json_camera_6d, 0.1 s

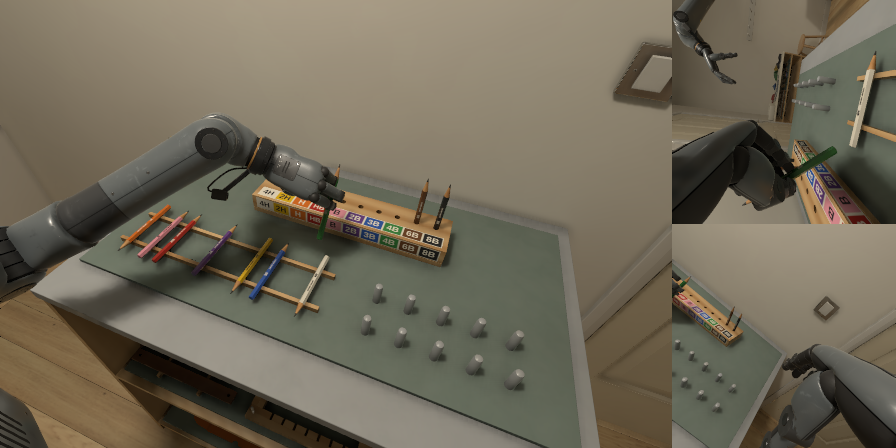R 336 62 290, -5 72 69, 33 -64 69, 96, tips 17 -13 122, 29 106 123, 6 107 125, -18 107 121. L -16 -46 664, 51 24 83, -76 -31 56, 6, tips 17 -35 123, 24 -57 125, 6 -57 124, -13 -42 57. Base. Camera 562, 4 -73 -69
{"right": {"position": [0.336, 0.062, 0.290], "rotation": [-0.944, -0.259, 0.206, 0.327, -0.641, 0.694], "gripper": 0.096, "thumb": [0.017, -0.013, 0.122], "index": [0.029, 0.106, 0.123], "middle": [0.006, 0.107, 0.125], "ring": [-0.018, 0.107, 0.121]}, "left": {"position": [-0.016, -0.046, 0.664], "rotation": [-0.394, 0.919, -0.022, -0.764, -0.314, 0.564], "gripper": 0.006, "thumb": [0.017, -0.035, 0.123], "index": [0.024, -0.057, 0.125], "middle": [0.006, -0.057, 0.124], "ring": [-0.013, -0.042, 0.057]}, "base": [0.000, 0.000, 0.000]}

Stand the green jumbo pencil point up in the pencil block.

{"right": {"position": [0.336, 0.062, 0.291], "rotation": [-0.944, -0.259, 0.205, 0.327, -0.641, 0.694], "gripper": 0.096, "thumb": [0.017, -0.013, 0.122], "index": [0.029, 0.106, 0.124], "middle": [0.006, 0.107, 0.125], "ring": [-0.018, 0.107, 0.121]}, "left": {"position": [0.041, -0.060, 0.669], "rotation": [-0.316, 0.913, 0.260, -0.723, -0.409, 0.557], "gripper": 0.000, "thumb": [0.018, -0.045, 0.120], "index": [0.023, -0.051, 0.123], "middle": [0.006, -0.053, 0.122], "ring": [-0.013, -0.043, 0.056]}, "base": [0.000, 0.000, 0.000]}
